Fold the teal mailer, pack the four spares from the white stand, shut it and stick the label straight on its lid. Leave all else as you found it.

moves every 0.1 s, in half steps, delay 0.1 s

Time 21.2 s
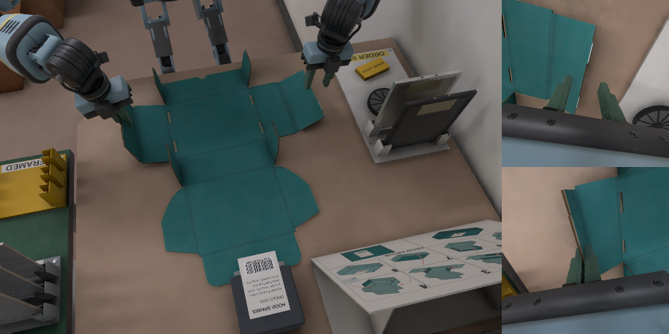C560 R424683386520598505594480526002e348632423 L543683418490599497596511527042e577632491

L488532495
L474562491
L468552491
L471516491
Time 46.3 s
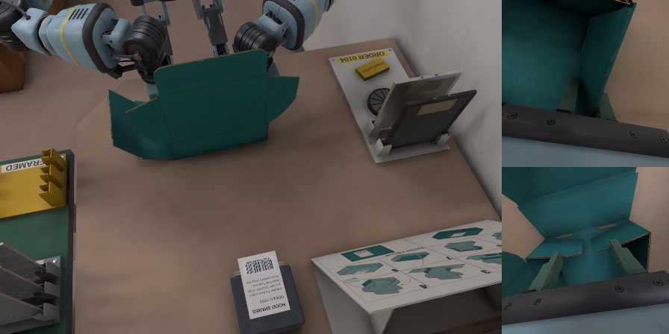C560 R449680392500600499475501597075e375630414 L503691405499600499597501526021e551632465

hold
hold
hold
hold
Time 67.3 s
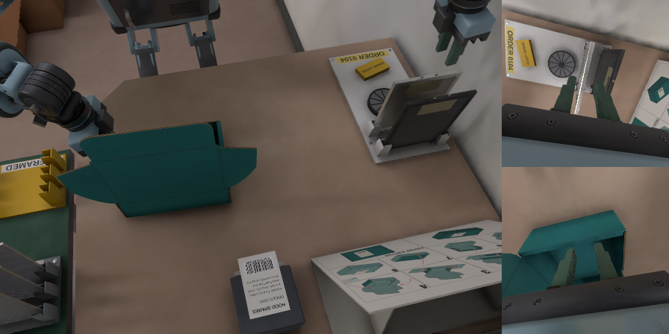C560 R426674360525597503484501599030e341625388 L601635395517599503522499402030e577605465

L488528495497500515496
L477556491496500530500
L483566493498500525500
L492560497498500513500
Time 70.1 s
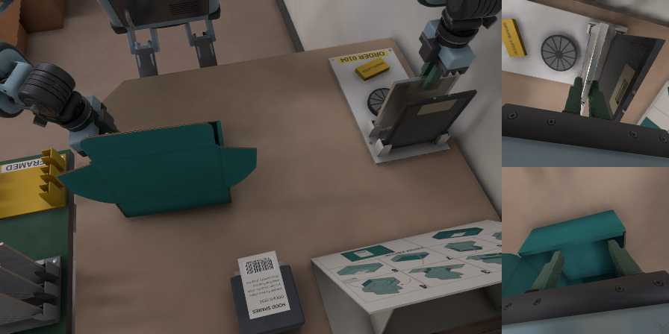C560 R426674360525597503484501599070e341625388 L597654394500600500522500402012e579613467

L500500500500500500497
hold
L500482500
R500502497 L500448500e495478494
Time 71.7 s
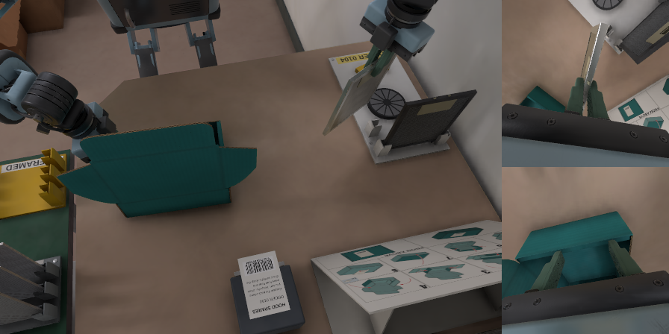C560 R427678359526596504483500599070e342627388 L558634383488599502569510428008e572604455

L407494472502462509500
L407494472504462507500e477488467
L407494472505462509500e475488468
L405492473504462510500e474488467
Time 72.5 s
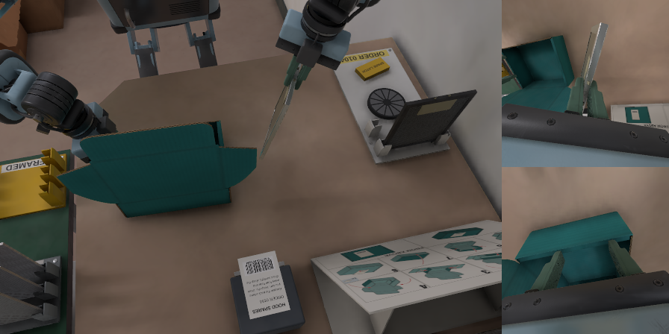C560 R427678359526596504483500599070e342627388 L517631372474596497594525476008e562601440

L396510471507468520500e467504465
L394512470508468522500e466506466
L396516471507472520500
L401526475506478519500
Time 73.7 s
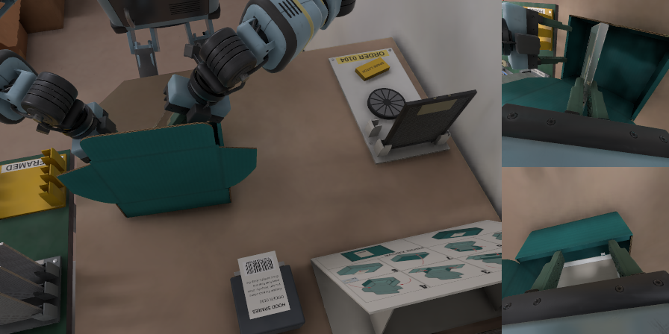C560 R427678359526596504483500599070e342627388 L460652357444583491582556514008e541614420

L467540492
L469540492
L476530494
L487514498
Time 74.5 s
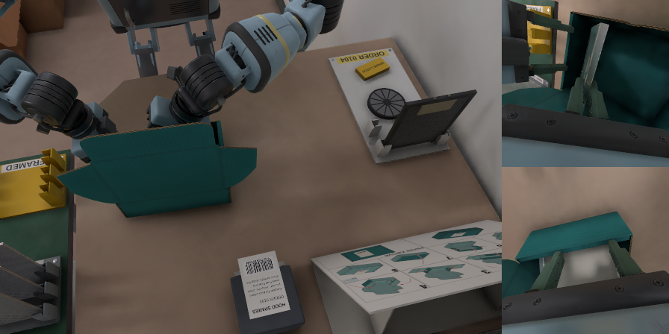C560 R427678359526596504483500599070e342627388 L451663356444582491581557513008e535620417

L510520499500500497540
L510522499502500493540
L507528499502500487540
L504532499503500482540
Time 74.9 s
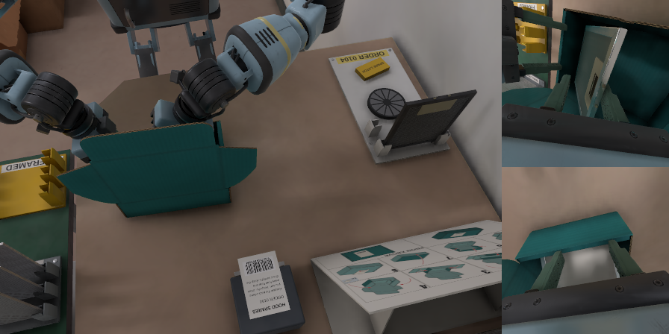C560 R427678359526596504484500599070e342627388 L453666356446583491582555514048e535620417

L502532499503500482540
L497530497503500482539
L504538499503500482500
L511546501503500479500
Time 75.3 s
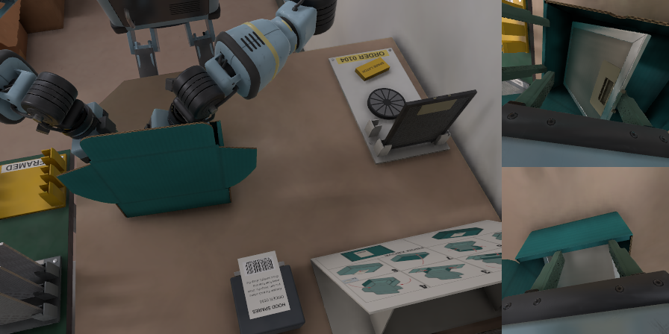C560 R427678359526596504484500599070e342627388 L453673356457590493589544515100e530619415

L517550501503500479500
L514548501503500479500e474498491
L513550499503500479500
L511548501503500476500
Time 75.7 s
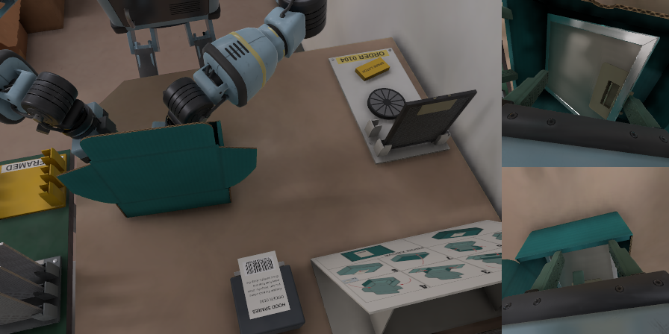C560 R427678359526596504484500599070e342627388 L456683356471596495594529516110e525619413

L514546501505500472500
L516536500505500472500
L513526499505500475500
L510510499503500479500
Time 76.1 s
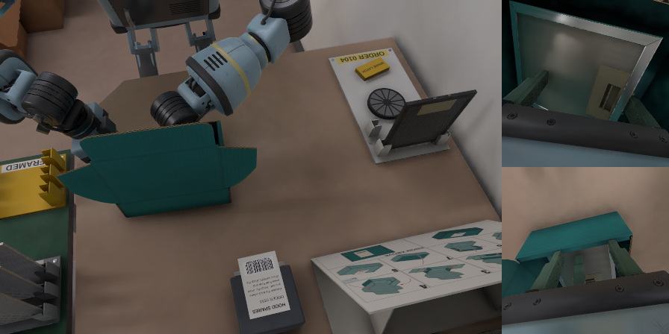C560 R427678359526596504484500599070e342627388 L459692357490600499598510516110e517620411

L510478502
L508442503e505456503
L507406505500500497500e510438505
Re498508501 L509398508500502497500e512440508
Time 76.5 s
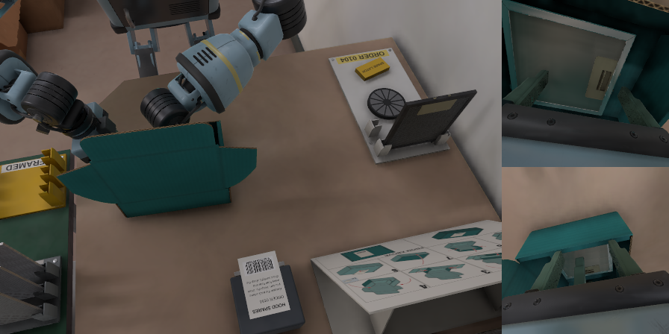C560 R427678359526596505484500599070e342627388 L461687357499600500599501516110e515616410

Re498508501 L526406512503514497500e527448513
L548418516504526499500e544456517
L567434519504534499500e555464521
L574446521504536499500
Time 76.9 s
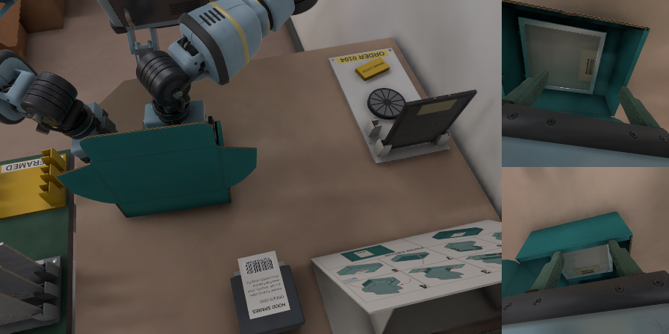C560 R426678359526596504484500599070e342627388 L466666360501600501600499506110e521604413

L575452519505538496500
L574448518505538496500
L575450519506538498500
L575450519506538498500e551478535
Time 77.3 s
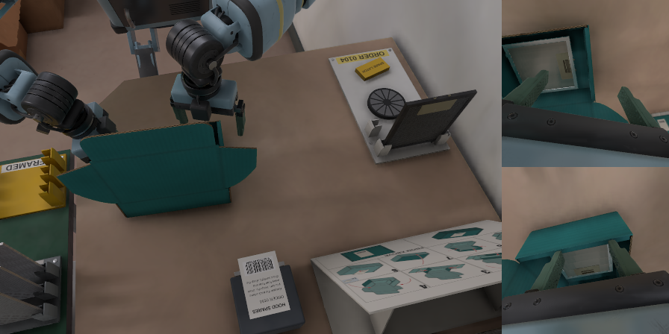C560 R427678359526596504484500599070e342627388 L482655365503600503598498478110e534599419

L575452519505538496500e546476534
L577452518505536496500e544480536
L582454519506536498500e546484537
L589458518506536498500e546490537
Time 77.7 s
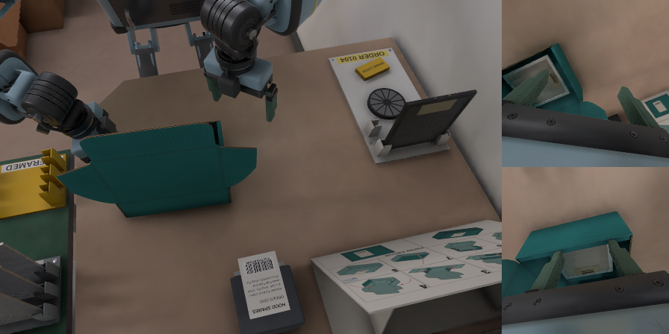C560 R427678359526596504484500599070e342627388 L499644370506600504587497452110e544594427

L598464515503536497500e548494540
L602472514503534497500e548498543
L606484512504528499500e544502541
L607494508503524497500
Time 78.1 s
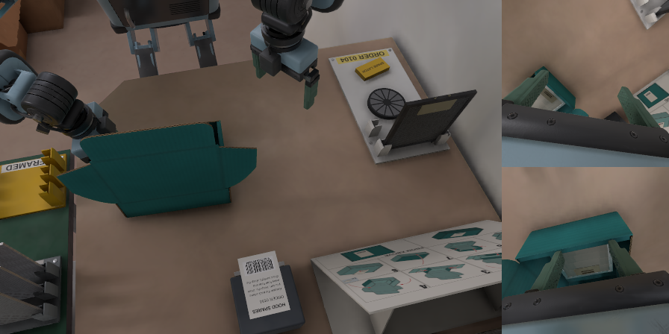C560 R427678359526596504484500599070e342627388 L519635374509600505571497430110e555593436

L609498503503522497500
L609498503503520497500
L607502505502520499500
L607502505502520499500e525504532
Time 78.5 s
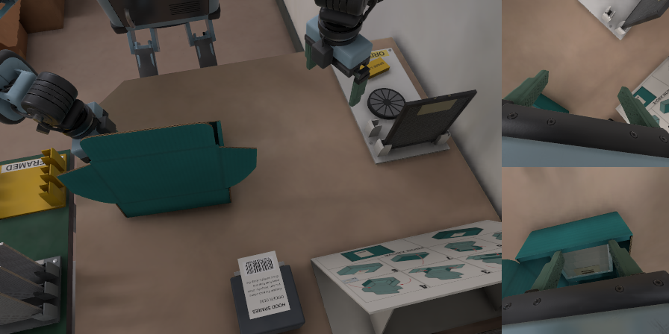C560 R427678359526596504484500599070e342627388 L543634376511599505559498419110e563596444

L610502505503520497500
L610500505503522497500
L607502505502522499500
L609500503502520499500
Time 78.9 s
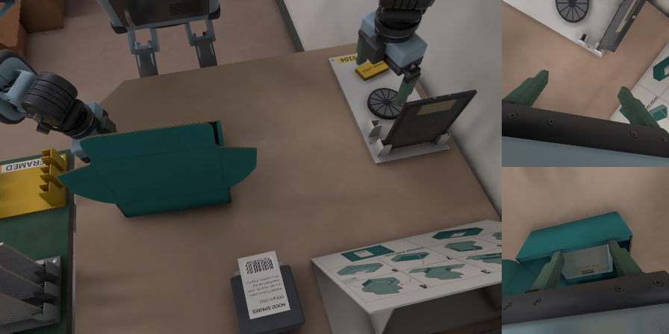C560 R426678359526596504484500599070e342627388 L567635378512599505546499411110e567597449

L610500505503520497500e501498502
L607500505503520497500
L606500503500522497500
L600500503500520497500
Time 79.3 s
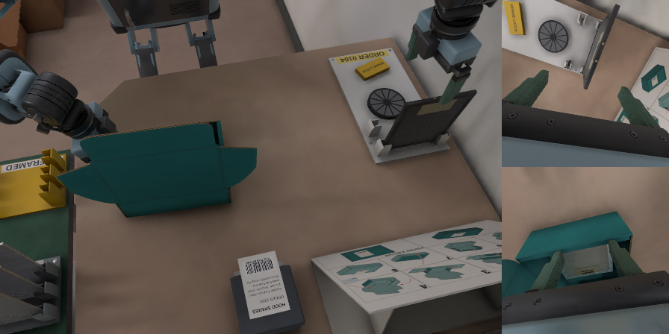C560 R427678359526596504484500599070e342627388 L590634379514599505532500405110e568598450

L564500500502512499500
L521500497
hold
hold
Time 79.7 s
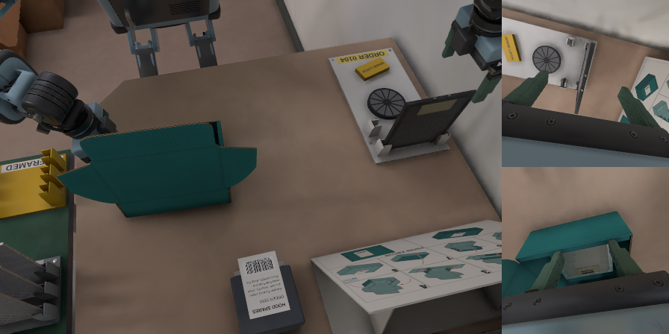C560 R427678359526596504484500599070e342627388 L605635380514599504523500403110e566599446

hold
hold
L499502496
L498502494
hold
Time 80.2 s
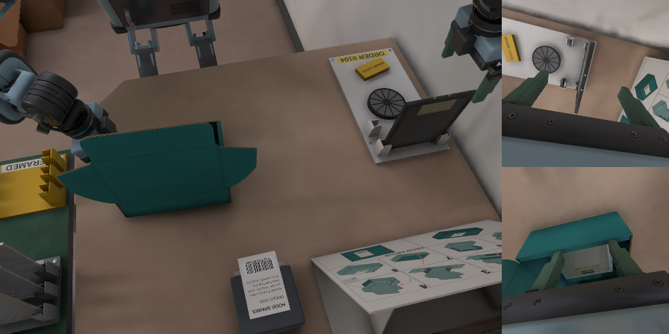C560 R427678359526596504484500599070e342627388 L604635380515599504523500403110e566599446

hold
hold
L488532495496500514460
L475560493494500527460
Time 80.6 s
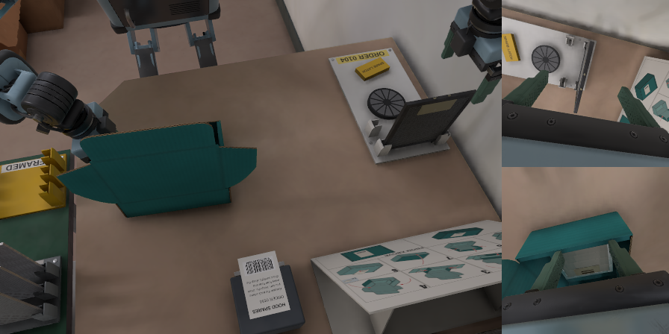C560 R426678359526596504484500599070e342627388 L604635380514599503523500403110e566599446

L482570497496500522460
L490562498498502513460
L496556498500500506460e509520511
L499552498501500502462
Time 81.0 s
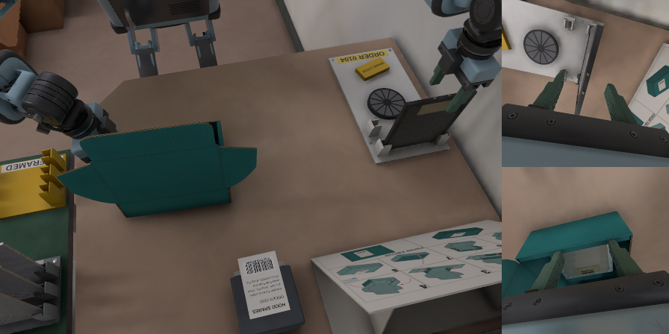C560 R427678359526596504484500599070e342627388 L600649379500600500522500402057e569606448

L500532500500500500500
L499512498
hold
L500500497
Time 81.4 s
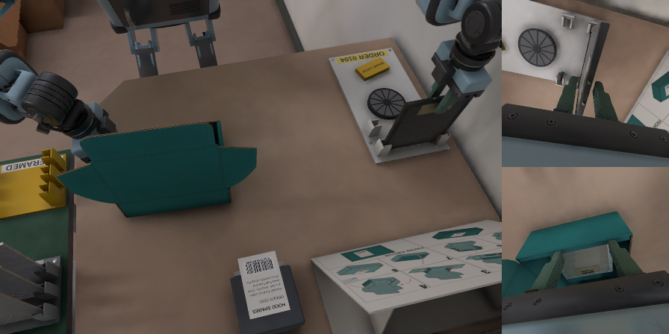C560 R427678359526596504484500599070e342627388 L600655379500600500522500402026e570608449

hold
L502500499500500500497
hold
L500500500500500500497
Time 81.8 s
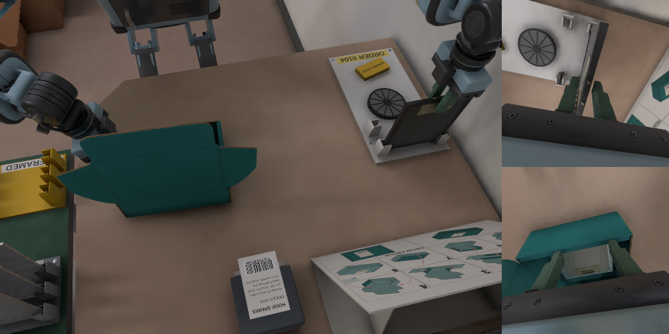C560 R427678359526596504484500599070e342627388 L600654379500600500522500403023e570608449

L499502498
L500502497500500500497
hold
L499500498500500500497
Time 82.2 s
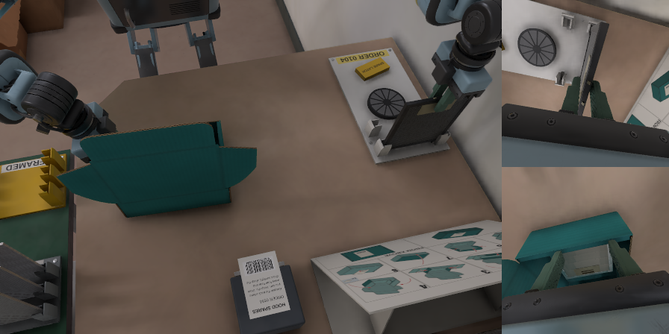C560 R427678359526596504484500599070e342627388 L600655379500600500522500402017e570608449

hold
L502500499500500500497
hold
L500502497500500500497
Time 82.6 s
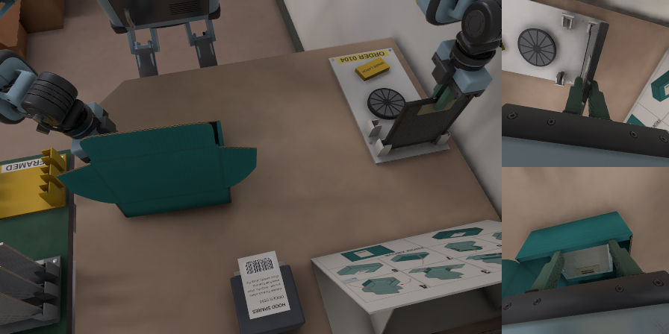C560 R427678359526596504484500599070e342627388 L600654379500600500522500402011e570608449

L499502498
L499496498
L502468499
L499436498500500500497
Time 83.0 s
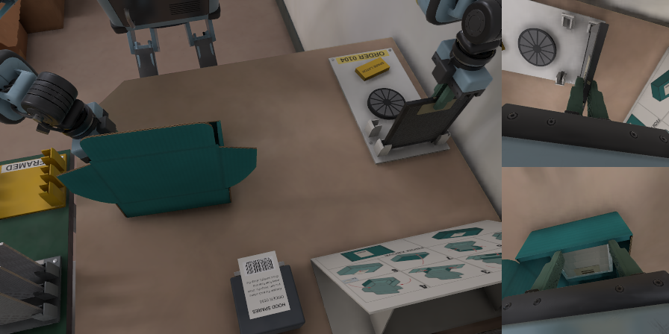C560 R427678359526596504484500599070e342627388 L600653379500600500522500402008e570608449

L489420496501496502500
L475424495501490502500
L447450493503478503500
L420478493505468506500e502484514
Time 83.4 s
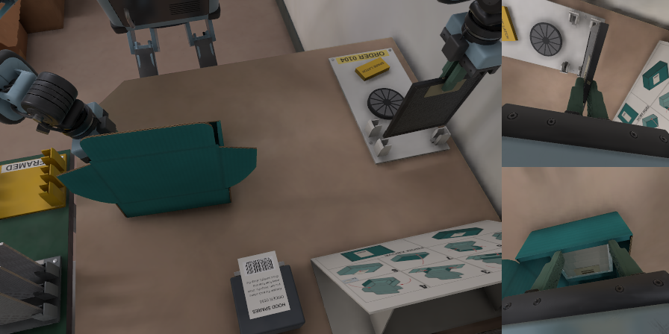C560 R427678359526596504484500599070e342627388 L596638379499600500528500404008e567602447

L407492491504464507500
L404494490504464507500
L403496492505462509500
L404496490504462510500
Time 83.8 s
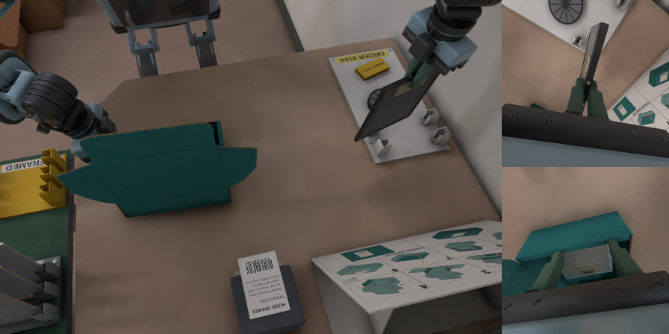C560 R427678359526596504484500599070e342627388 L576635377493600502552505414008e568600449

L403496489504462510500e496494498
L403494489504462510500
L404492490504464507500
L404494490504464507500
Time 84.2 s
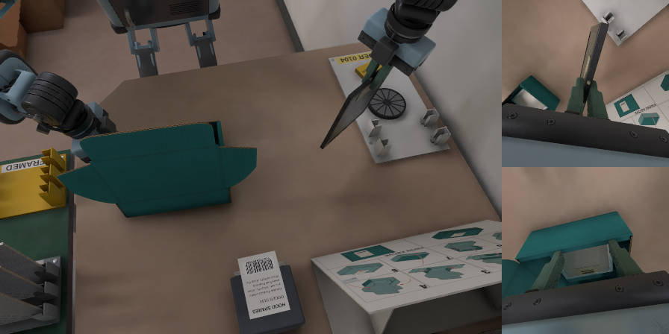C560 R427678359526596504484500599070e342627388 L556634375486599501573511432008e567599448

L403494489505462509500
L404494488504462510500e486490483
L404494488504462510500e484486485
L406494489504462510500e483486483
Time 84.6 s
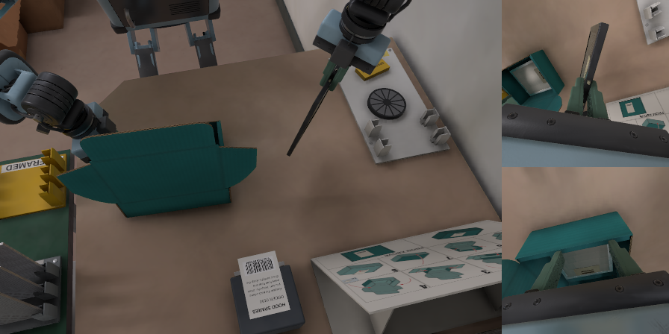C560 R427678359526596504484500599070e342627388 L535632373480598499588518455008e565598445

L403496486504464510500
L402498485505464512500
L398504480507466515500
L395506477507466518500e468498467
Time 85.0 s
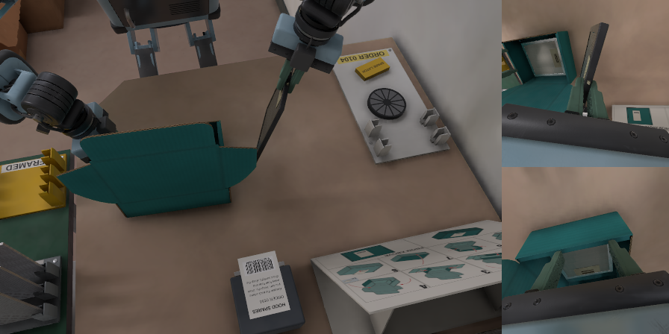C560 R427678359526596504484500599070e342627388 L514631370472596496595526481008e560596441

L395510474509468519500e467500468
L395512474508470522500e466508464
L397520473507474523500e468514467
L403526473504478520500e468518467
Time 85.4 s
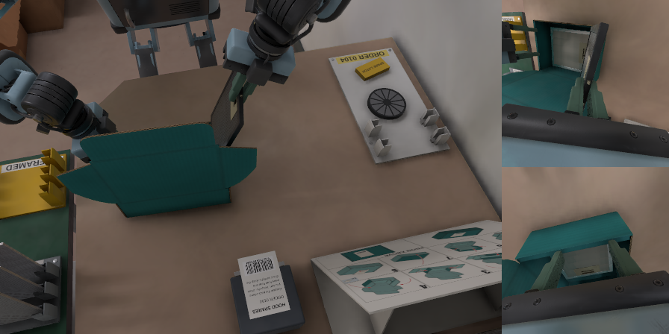C560 R426678359526596504484500599070e342627388 L491633364459591494591541505008e553597433

L412538478503484516500e471522470
L419546480500492516500e475526474
L427556484499498514500
L432556485498500513500
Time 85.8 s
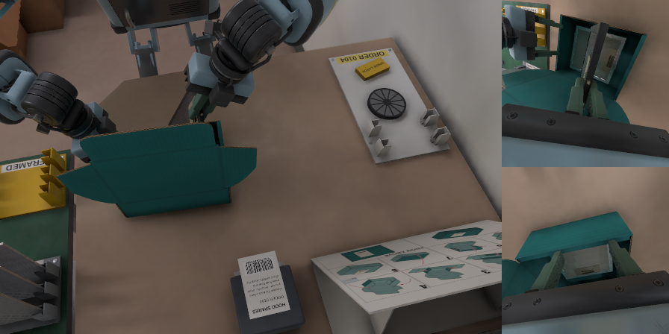C560 R426678359526596504484500599070e342627388 L472642360449586492585552514008e547601426

L437552486498500510500
L443548486498500507500
L453542488
L458538491500500503500e471512482
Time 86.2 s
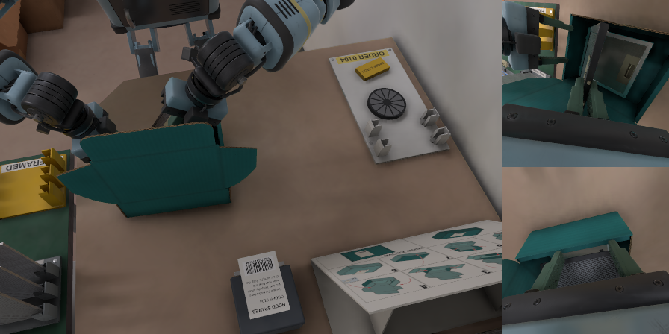C560 R427678359526596504484500599070e342627388 L459653357444582491581557513008e541609420

L464536492
L467532492
L480520496
L493506498
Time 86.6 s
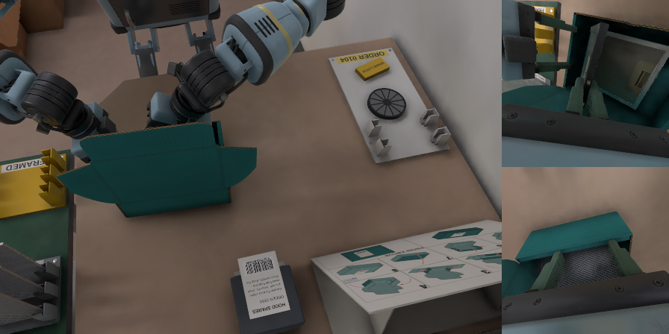C560 R426678359526596504484500599070e342627388 L451660355443582491581558513008e535612417

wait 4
L502500499
hold
hold
hold
L502506499500500500540
L506512498500500500540
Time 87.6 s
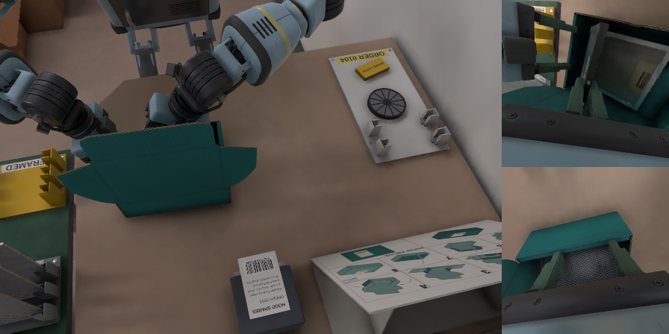C560 R427678359526596504484500599070e342627388 L451660355443582491581558513008e534612417

L510518499502500496540
L510524499501500492540
L507528499502500487540
L506532500504500483540
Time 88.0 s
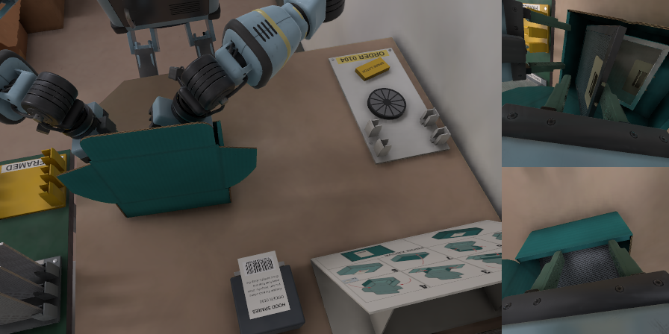C560 R427678359526596504484500599070e342627388 L452663355446583491582555513052e534613417

L500532500503500482540
L497532497503500482529
L504538499503500482500
L513546499503500479500e474496491
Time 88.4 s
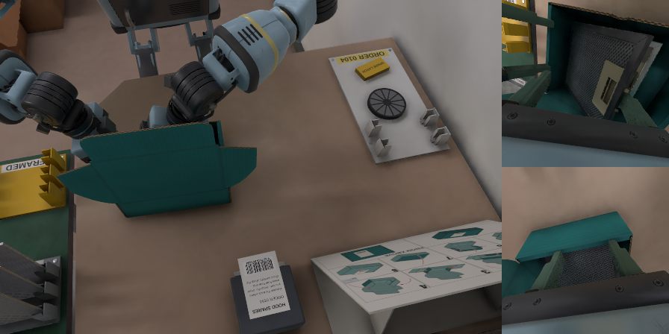C560 R427678359526596504484500599070e342627388 L453670356457590493589544515110e529612415

L514550501503500479500e475498493
L514548501503500479500e475502493
L514550501504500478500e468506491
L511550501503500476500
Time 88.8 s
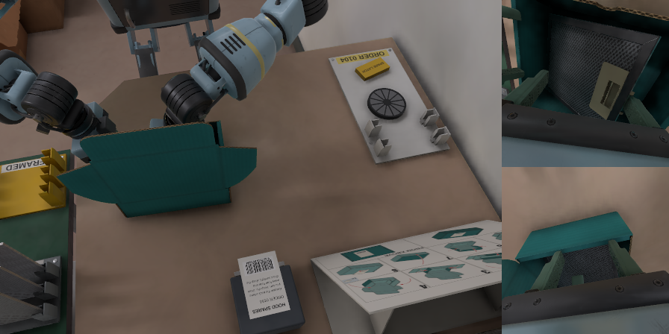C560 R427678359526596504484500599070e342627388 L456680356471596495594529516110e524612413

L513544499503500473500
L515538503505500472500
L511524501503500479500
L507516499501500486500
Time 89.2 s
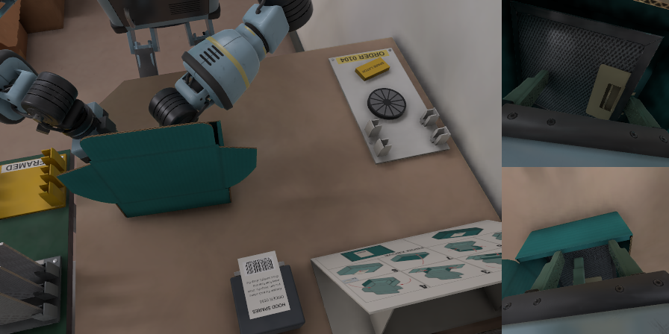C560 R427678359526596504484500599070e342627388 L459690356490600498598510516110e515614410

L504520499502500487500
L507524499504500486500
L507526499
hold
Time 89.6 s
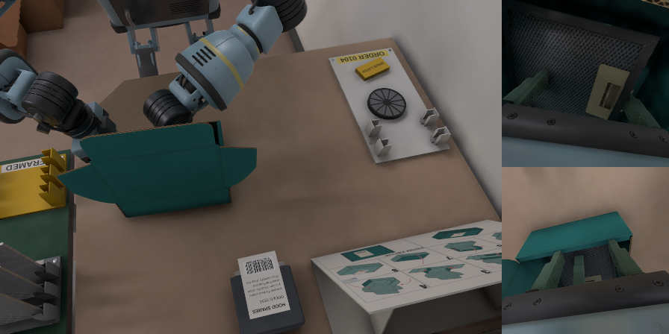C560 R427678359526596504484500599070e342627388 L459690356494600499599506516110e513614410

L513524499
L518522500
L524522500
L518510500
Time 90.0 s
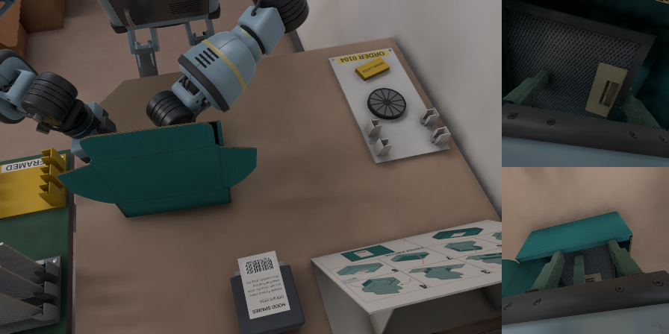C560 R426678359526596504484500599070e342627388 L461692357494600499599506516110e514615410

L516502500
L507496499
L500462503e497466503
L497420505
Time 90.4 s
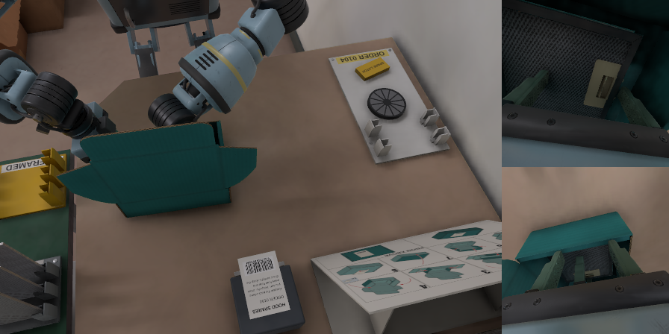C560 R426678359526596504484500599070e342627388 L463692357499600500599501516110e514615410

L501398507
L512404511502504499500
L544432517502516499500
L579464524500528500500e577470528
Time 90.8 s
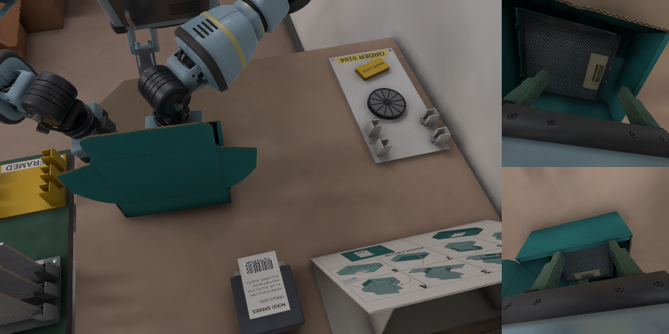C560 R426678359526596504484500599070e342627388 L464673359500600500599500515110e517603412

L597484527501532502500e587480533
L600490527501534502500e589490539
L599494525501534502500e585494543
L600494527502532499500
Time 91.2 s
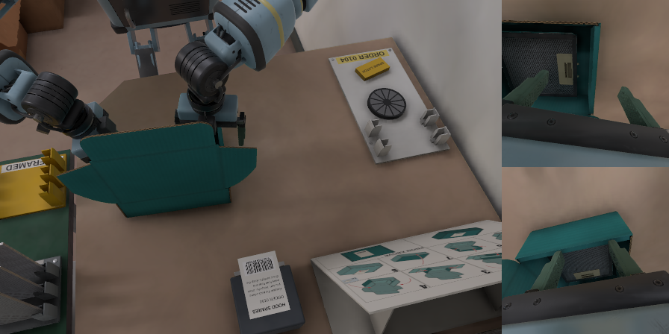C560 R427678359526596504484500599070e342627388 L482668365500600500600500492110e535599420

L599494528502530499500
L598496531502530499500
L598500534500528500500e570506556
L597504535501524502500e567506561
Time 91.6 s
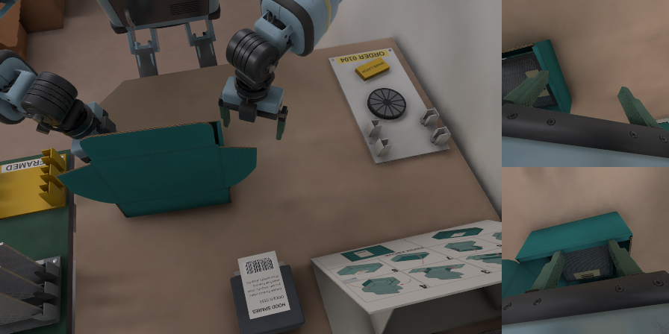C560 R427678359526596504484500599070e342627388 L504666371500600500595500469110e552599431

L594506538503518500500e561506564
L594510541502516499500e556510565
L592512542500514500500e555514569
L593514543500512500500e550518570
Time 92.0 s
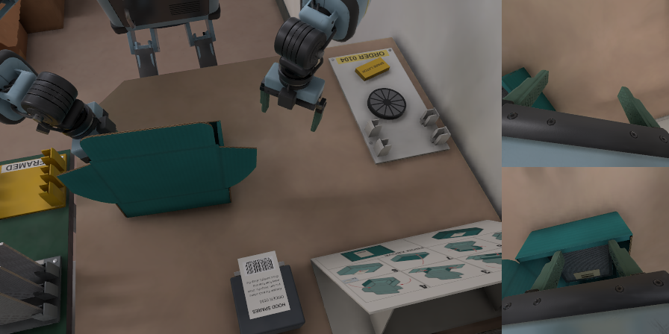C560 R426678359526596504484500599070e342627388 L525667380500600500589500455110e565601444

L593514543502512499500e543518568
L591514543502512499500e538518568
L591514543500512500500
L593514543500512500500
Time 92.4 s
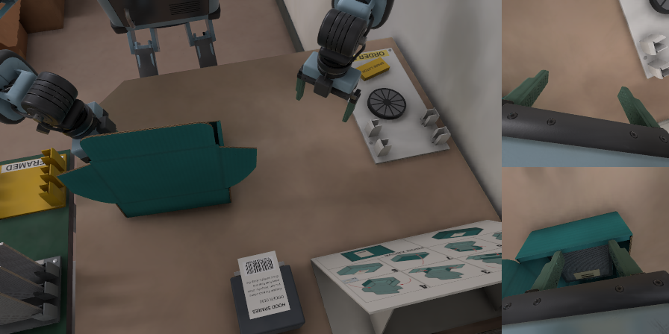C560 R427678359526596504484500599070e342627388 L545670390500600500584500446110e575604460

L592514542502510499500
L592516542502510499500
L591514543500512500500e516518561
L592514545500512500500e512514556
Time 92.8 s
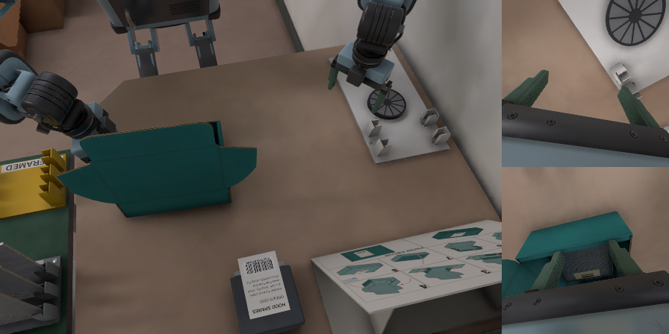C560 R427678359526596504484500599070e342627388 L565673400500600500580500439110e581610475

L592514542500512500500
L592514542500512500500
L593514543502512499500
L586512542502510499500
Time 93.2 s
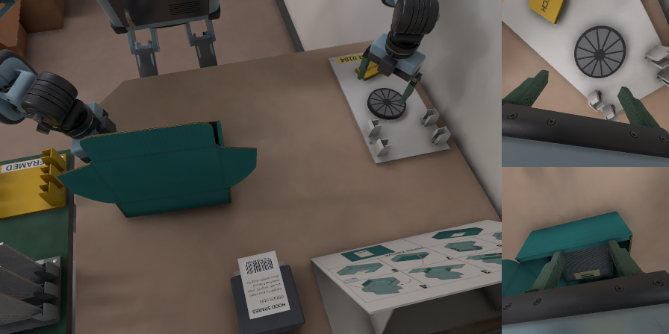C560 R427678359526596504484500599070e342627388 L585676410499600499574500432110e583614487

L552508524500506500500
L517504507
hold
hold
